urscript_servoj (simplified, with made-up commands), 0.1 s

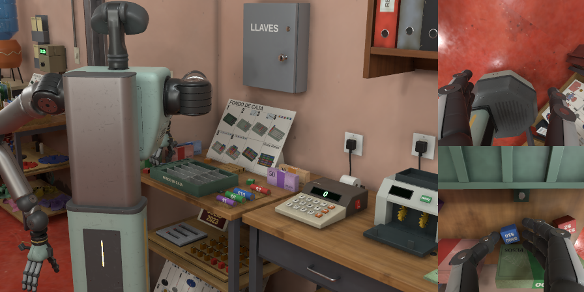R joints 91 -6 -119 49 -62 19 6, 647 29 822, 6 8 -100, -81 58 0, 39, tips 0 -29 145, 23 28 147, 0 28 147, -23 28 147. L joints 33 63 -121 99 -5 -32 -88, 134 371 508, 0 0 -100, 97 -25 0, 126, tips 0 76 145, 23 -74 147, 0 -74 147, -23 -74 147. Torso joints 710. Base. Camera -1549 -560 1518, 95 14 -26, 15 -99 0
right: servoj([1.5907, -0.1059, -2.0751, 0.8518, -1.0837, 0.3291, 0.1059])
right: rq_move(176)
right: set_thumb([0.000, -0.029, 0.145])
right: set_index([0.023, 0.028, 0.147])
right: set_middle([0.000, 0.028, 0.147])
right: set_ring([-0.023, 0.028, 0.147])
left: servoj([0.5702, 1.0930, -2.1197, 1.7311, -0.0811, -0.5626, -1.5404])
left: rq_move(0)
left: set_thumb([0.000, 0.076, 0.145])
left: set_index([0.023, -0.074, 0.147])
left: set_middle([0.000, -0.074, 0.147])
left: set_ring([-0.023, -0.074, 0.147])
set_torso([0.710])
set_base([0.000, 0.000, 0.0000])

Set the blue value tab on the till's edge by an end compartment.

right: servoj([1.5920, -0.1096, -2.0754, 0.8476, -1.0854, 0.3313, 0.1056])
right: rq_move(185)
right: set_thumb([0.000, -0.026, 0.145])
right: set_index([0.023, 0.024, 0.147])
right: set_middle([0.000, 0.024, 0.147])
right: set_ring([-0.023, 0.024, 0.147])
set_base([0.000, 0.000, 0.0003])
